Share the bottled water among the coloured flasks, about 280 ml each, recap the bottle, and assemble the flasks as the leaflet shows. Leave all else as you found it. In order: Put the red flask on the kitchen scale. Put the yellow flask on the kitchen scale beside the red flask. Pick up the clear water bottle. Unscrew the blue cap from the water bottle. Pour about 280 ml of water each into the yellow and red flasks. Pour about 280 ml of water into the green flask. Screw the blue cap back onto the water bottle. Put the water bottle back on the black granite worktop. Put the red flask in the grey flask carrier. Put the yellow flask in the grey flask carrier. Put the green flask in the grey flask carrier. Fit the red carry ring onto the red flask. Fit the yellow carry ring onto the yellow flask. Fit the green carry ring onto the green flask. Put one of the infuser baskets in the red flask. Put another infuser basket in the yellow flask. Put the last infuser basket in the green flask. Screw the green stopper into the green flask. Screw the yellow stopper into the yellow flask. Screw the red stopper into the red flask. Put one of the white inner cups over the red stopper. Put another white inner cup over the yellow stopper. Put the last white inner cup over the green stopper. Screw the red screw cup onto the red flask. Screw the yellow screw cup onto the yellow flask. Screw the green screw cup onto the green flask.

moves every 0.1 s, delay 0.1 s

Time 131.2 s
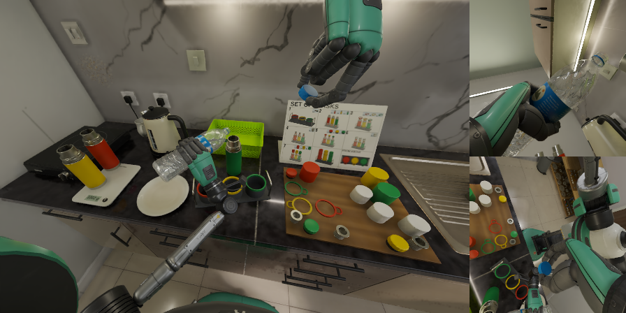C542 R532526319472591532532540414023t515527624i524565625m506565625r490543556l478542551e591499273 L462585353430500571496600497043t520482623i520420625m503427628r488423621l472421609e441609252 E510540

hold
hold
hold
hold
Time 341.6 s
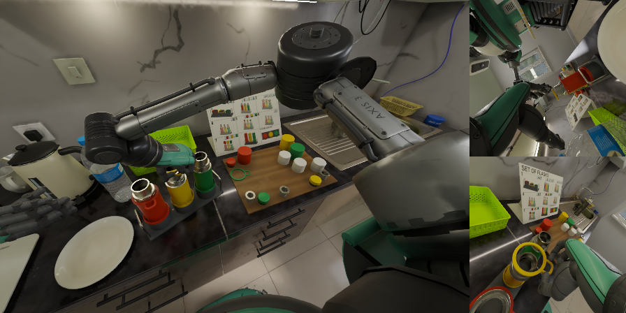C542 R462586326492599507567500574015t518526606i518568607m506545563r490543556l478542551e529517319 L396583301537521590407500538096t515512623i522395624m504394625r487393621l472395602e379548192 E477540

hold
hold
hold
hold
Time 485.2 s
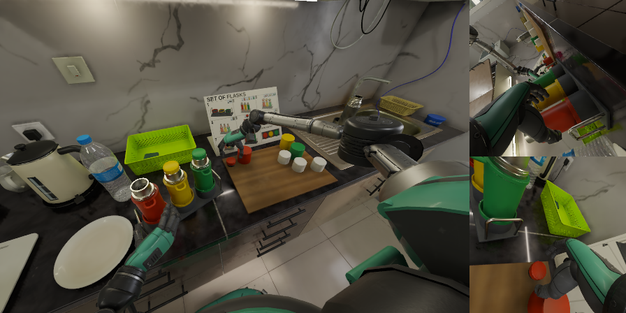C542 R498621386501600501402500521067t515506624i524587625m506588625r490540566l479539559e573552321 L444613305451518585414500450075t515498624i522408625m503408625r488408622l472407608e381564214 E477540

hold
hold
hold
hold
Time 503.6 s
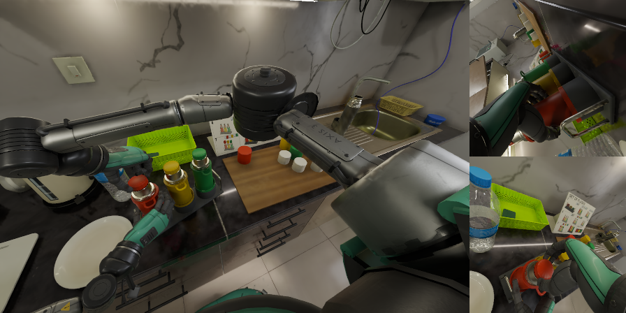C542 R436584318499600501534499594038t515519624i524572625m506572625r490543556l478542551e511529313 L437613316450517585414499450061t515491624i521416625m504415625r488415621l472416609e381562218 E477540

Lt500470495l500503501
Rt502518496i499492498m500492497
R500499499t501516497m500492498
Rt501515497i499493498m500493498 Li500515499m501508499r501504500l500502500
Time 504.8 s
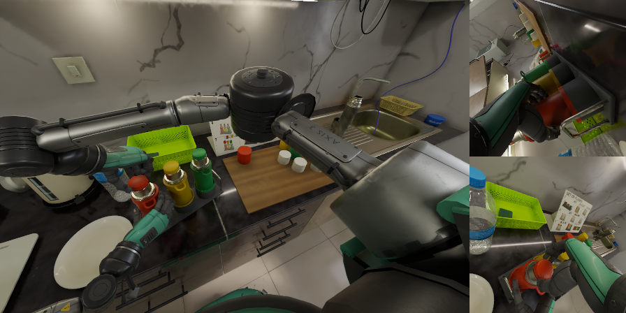C542 R436584318499600501534499594043t515517625i524574626m506575626r490543556l478542551e511529313 L437613316450517585414499450061t515491624i521416625m504415625r488415622l472416609e381562218 E477540

R500500499500471500500t500496500r500499504l501498503e522492512
R501500500500454500500r501497505l501498506
R502500500500447499500i499501500m500501499r500499506l500499504e545492520
R502500500500446499500l500499503
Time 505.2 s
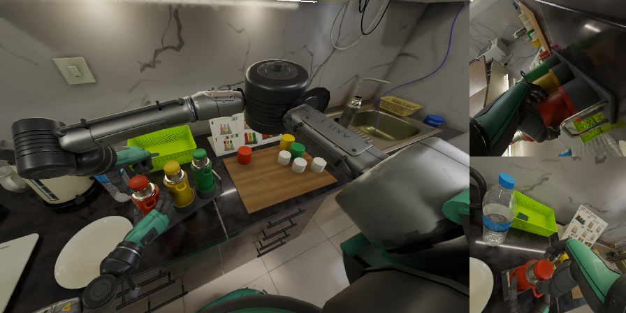C542 R436584318500600501487499599053t515512625i524581626m506581626r490540560l479540555e523526320 L437613316450517585414499450061t515491624i521416625m504415625r488415622l472416609e381563218 E477540

R501499500500445500500r500500504l500500502e547502515
R500499500500445500500r500500502
R500500500500447500500r500500502l501500502
R500500500499449500500e528507505
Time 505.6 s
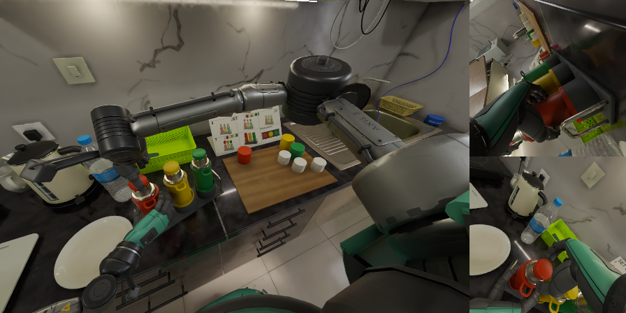C542 R437584318501600501420500560053t515512625i523581626m506581625r490540565l478540558e541529325 L437613316450517585414499450061t515491624i521416625m504415625r488415622l472416609e381562218 E477540

R500499500499452500500r500500501e516503502
R500499501499455501500l500500501
R500499501499456501500 Lt501470495r500504500l500503501
R500502501499455500500
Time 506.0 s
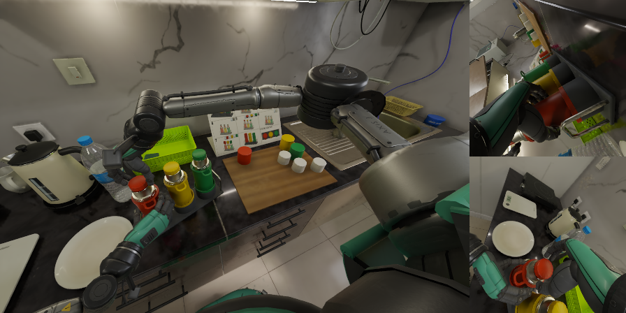C542 R437585318500600501400500494053t515512625i523581626m506581625r490540566l479539559e544534325 L437614317450517585414499450061t515491624i521416625m504415625r488415622l472416609e381563218 E477540

R500500501500453500500
R500500500500450500500 Ll500501500
R499500500500446500500
R499500500500445500500
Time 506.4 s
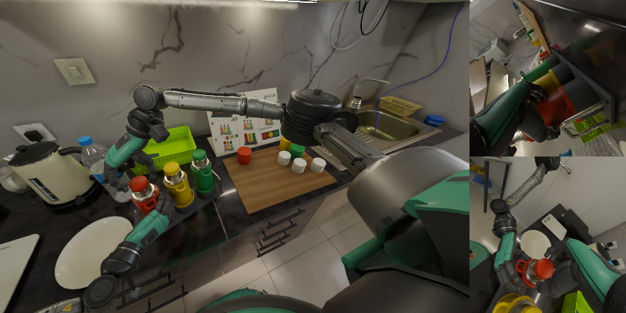C542 R437585318500600501428500431053t515512625i523580626m506581625r490540566l478539560e531542323 L437614316450517585414499450061t515491624i521416625m504415625r488415622l473416609e381563218 E477540

R500499499500453500500
R500499499500474500500
hold
hold
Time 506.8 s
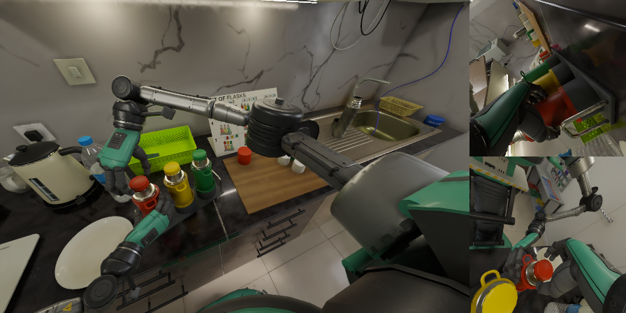C542 R437585318499600500473499404053t515512625i523580626m506581625r490540566l478539560e519542318 L437614317450517585414499450061t515491624i521415625m504415626r488415622l473416609e381563218 E477540

R501500501501500499500
hold
hold
hold
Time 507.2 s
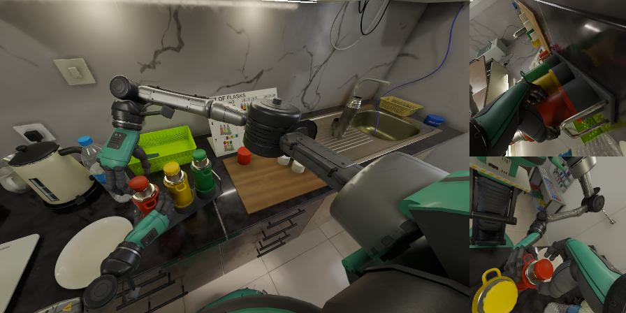C542 R437585318500600500473500404053t515512625i523580626m506581625r490540566l478539560e518542318 L437614317450517585414499450061t515491624i521415625m504415626r488415622l473416609e381563218 E477540

hold
R499501499t500505500i500495500m500495500
R498502499
Rt500505500i500495500
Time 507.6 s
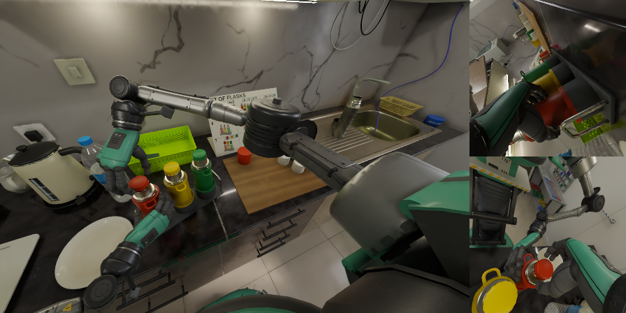C542 R436585318500600501473500404049t515514625i523578626m506578625r490540566l478539560e517542318 L437614317450517585414499450061t515491624i521416625m504415626r488415622l473416609e381563218 E477540

Rt500504500i500495500m500495500 Lt502470495l501503500
Rt500504500i500496500
Rt500501500m500496500
Rt501515497i499493498m500494498r500500499l501500499
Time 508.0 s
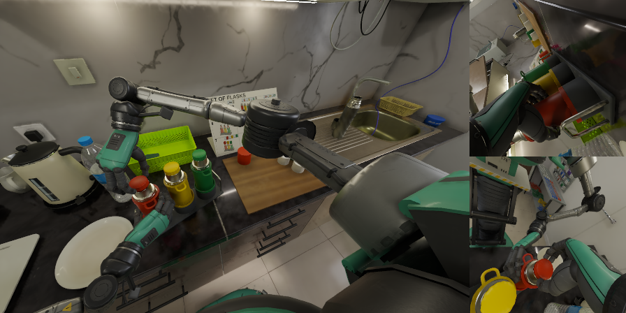C542 R436585318500600501473500404041t515518625i524574626m506574625r490540566l478539560e517542317 L437614317450517585414499450061t515491624i521416625m504415626r488415622l473416609e381563218 E477540

R500500500500503500500t502531491i499485496m500487495r500500497l501500497
R500500500500522500500t503539487i498481495m500484494e525502512
R501500500500542500500t503534489i498483496m500485495r500500497
R502500500500553501500t503533490i498482496m499484495r500500497l501500498e554500518
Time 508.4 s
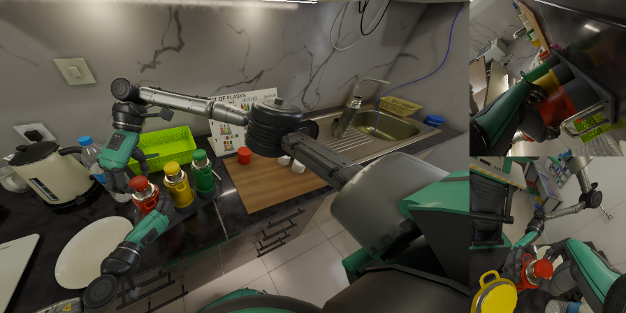C542 R436585318500600501453501412037t515520624i524573625m506572625r490540563l479539557e527542322 L437613316450517585414499450061t515491624i521416625m504415626r488415622l473416609e381563218 E477540

R501500500500554501500t503528492i498485497m499486496l501500498
R500500499499551501500t503523494i499487497m500489497r500500497l500500498e538482508
R500500499499548501500t502518496i499490498m500492498r500500497l500500498 Ll499503501
R500500499500545501500t502513498i499492499m501494499l500500498
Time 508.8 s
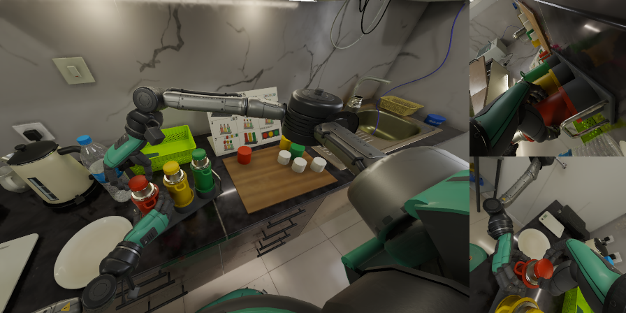C542 R436584318500600500405500469037t515520624i524572625m506572625r490540560l479539555e543535325 L437613316450517585414499450061t515491624i521416625m504415626r488415622l473416609e380562218 E477540

R500500499500544501500t502510498i499494499m500496499r500501497l500501498e505481499
R500501499500545500500t502508499i499495499l500501498e498503500
R500500500500549500500m500496499 Ll500502500
R500501500500553500500t502511498i499493499m500494499r499502499l500501499
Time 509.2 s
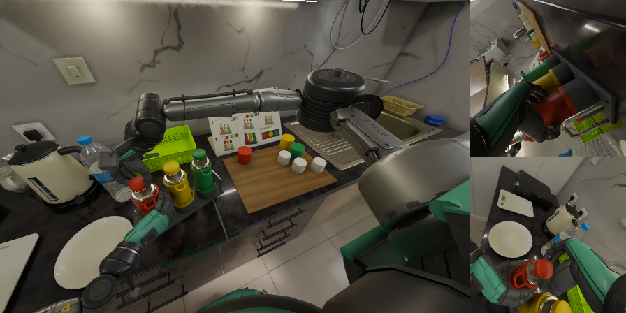C542 R436585318500600500406500533039t515519624i524573625m506573625r490541557l479540552e543533325 L437613316450517585414499450061t515491624i521416625m504415626r488415622l472416609e380563218 E477540

R499500500500554500500t502518496i499490498m500492498
R499500500500555500500t502521495i498488497m500490497l500501499
R499500499500555499500r500501499e451495485
R499500499501555499500i498489498
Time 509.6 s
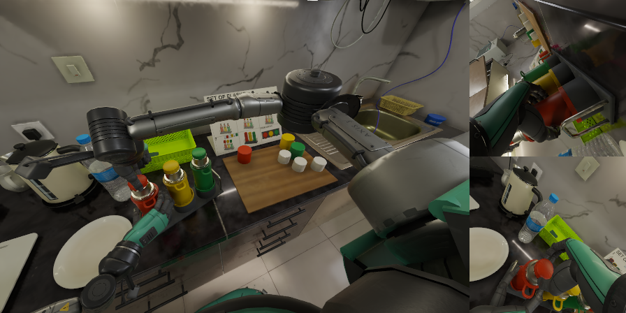C542 R436585318498600499458500591038t515520624i524572625m506572625r490542556l478541551e527531321 L437612316450517585414499450061t515491624i521416625m504415626r488415622l473416609e381562218 E477540

R500500500501555499500t503521496e452497478
R500500499500550499500t503521495e458494477
R500499499500531499500
Rt511519496i498491498m499491497
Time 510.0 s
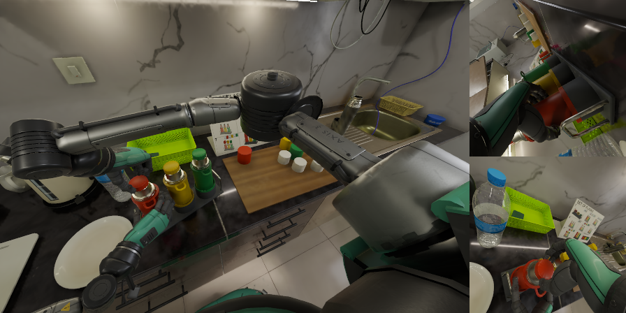C542 R436585318499600501529500596037t507520624i524571625m507573625r490543556l478542551e511530314 L437613316451517585413499450061t515491624i521416625m504415625r488415622l473416609e381562218 E477540

Rt516515498i498494499m499492498
Rt516513499i498495499m499493499
Rt514510499i498496499m499494499
Rt512509499m499495499
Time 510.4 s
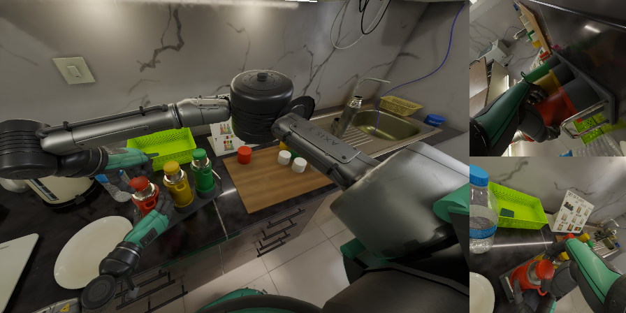C542 R436585318499600501532499595037t508520624i525571625m507574625r490543556l478542551e511530313 L437613316451517586413499451061t515492624i521416625m504415625r488415622l473416609e380562218 E477540

Rt510507499i498496499 Lt501471496m499508499r500504500l500503501
Rr500500501l500500501
Rt511509499m499494498
Rt512513498i498494499m499492498 Li500514499l500502500
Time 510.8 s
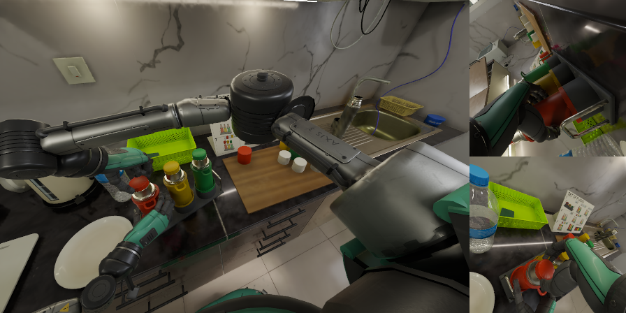C542 R436585318499600501532499595038t510519624i525571625m507574625r490543556l478542551e511530313 L437613316451517586413499451061t515492624i521416625m504415625r488415622l473416609e381562218 E477540

Rt514517497i497492498m499491497
Rt514518496m499490497r500500499l501500499 Lt502469495i500515499
Lt502466493i499517498m500509498l500503501
Lt502465493i499518498r500505500
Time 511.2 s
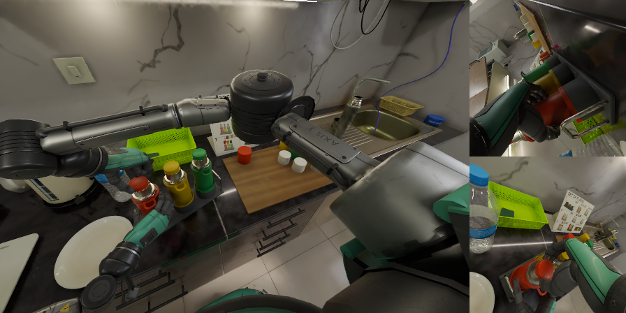C542 R436585318499600501532499595037t511520624i524571625m506573625r490543556l478542551e511530313 L437613316451517586413499451061t515492625i521416625m504415625r488415622l473416609e381562218 E477540

Lm500510498
Lt502466494i500517498m500509499l500502500
Lt502467494i500516498l500501500
Lt502469495i500515499m500508499
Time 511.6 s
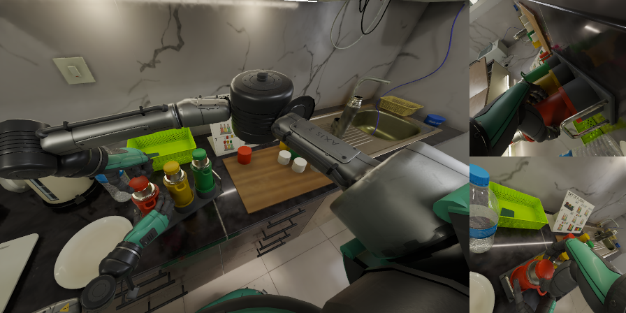C542 R436585318499600501532499595037t511520624i524571625m506573625r490542556l478542551e511530313 L437613316452517586413499451061t515492625i521416625m504415625r488415622l473416609e381562218 E477540

Rt512517497i498491498r500501500 Lt502470495i500514499r500504500l500502500
Rt506508499i499496499m500495499 Lt502472496m500507499
Rt500499500i500501500m500500501r500499500
R501498500m500501500r500499500 Lt502473496i499513499
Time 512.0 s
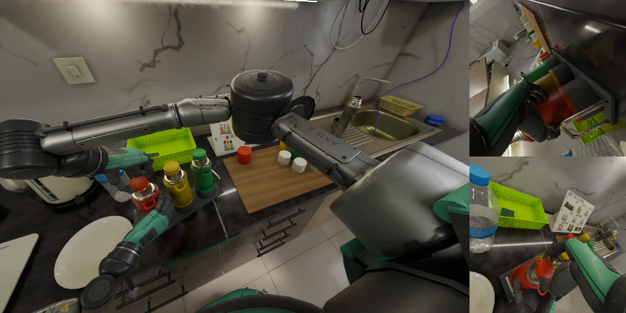C542 R436585318499600501532500595038t511520624i525571625m506574625r490543556l478542551e511530313 L437613316452517586413499451061t515492625i521416625m504415625r488415622l473416609e381562218 E477540

Rt501499500i499502500m500502500
Rt501499500i499502500m500502499 Lt502472496i499514499l500503501
R500499500500501500500t501497500i500503500m500504500 Lt502470495i500515499m500508499
R500494500t502491500i500511500m500509500r500498502l500499501 Lt502469495
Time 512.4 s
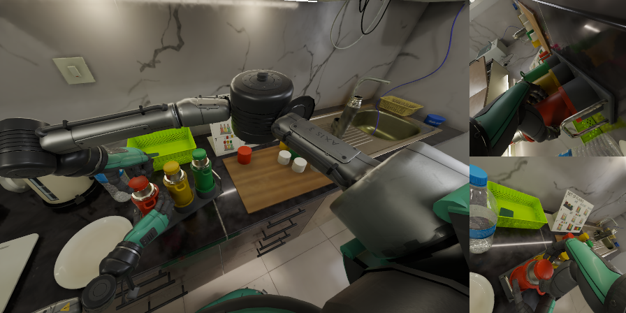C542 R436585318499600501533500594043t511517624i524574625m506576625r490542556l478542551e511530313 L437613316451517585413499450061t515492624i521416625m504415625r488415622l473416609e381562218 E477540

R500485499t503487500i500515500m500513500r500499506l500498505 Li500516499l500501500
R508474503500502500500t503485500i499517500m500516500r500499505l500499504
R520467509500505500500m500511500l500500505e516475505
R533473515500508500500r500500502l501499504e528465508
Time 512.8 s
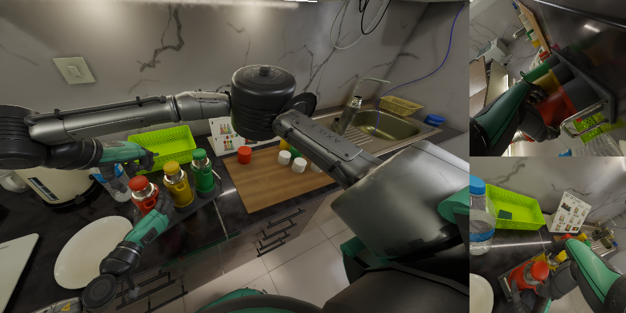C542 R439577319499600501535500594072t514504624i524591626m506591625r490541561l478540555e514524315 L437613316450517585414499450061t515491624i521416625m504415625r488415622l473416609e381562218 E477540

R543488519500510500500i500501500m500501500r500500502l501499504e536466509 Lt502468494m501509499l500502500
R549501521500511500500e538469507
R550509522499512499500r500500502e538477506
R549512522499512499500r500500502l500500501e536479503
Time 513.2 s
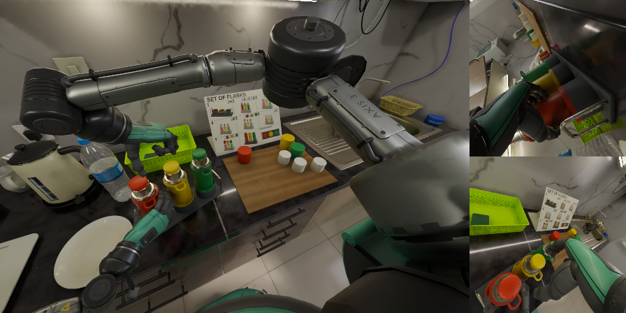C542 R457573327499600501549500587079t515500624i524594625m506594625r490541563l479539559e530511318 L437613316450517585414499450061t515491624i521416626m504415625r488415622l473416609e380562218 E477540

R548514522500512499500e533480500 Ll500503501
R548514522500512499500r500500502e534489502
R548515522500512500500e535500505 Lt501469495
R548515522500511500500e536505505 Lt501470495l500502500
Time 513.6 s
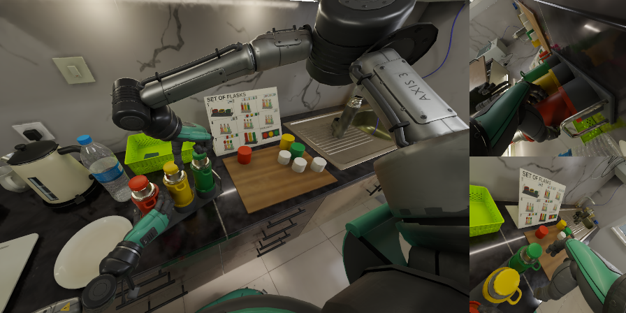C542 R478579337499600501564500577079t515500624i524594626m506594625r490540565l479539560e545507319 L437613316450517585414499450061t515491624i521416626m504415625r488415622l473416609e381562218 E477540

R548515522500511499500e536508504
R548515522500512499500e535508502
R548515521500512499500
R548514522500511500500
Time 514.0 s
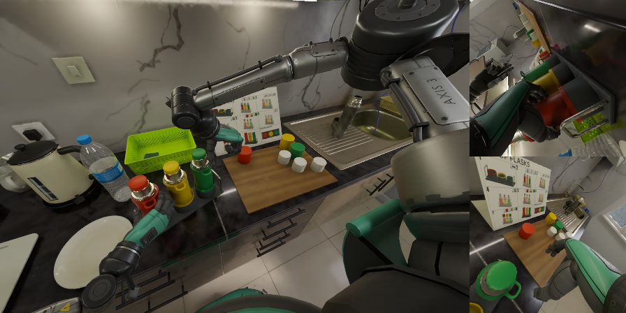C542 R498586346499600501576500565079t515500624i524594626m506594625r490540566l479539560e561510320 L437613316450517585414499450061t515491624i521416626m504415625r488415622l473416609e381562218 E477540

R549515522500511500500
R549515522500512499500 Lt501471496i500515499m500508499
R548515521500512499500
R547515521500512500500
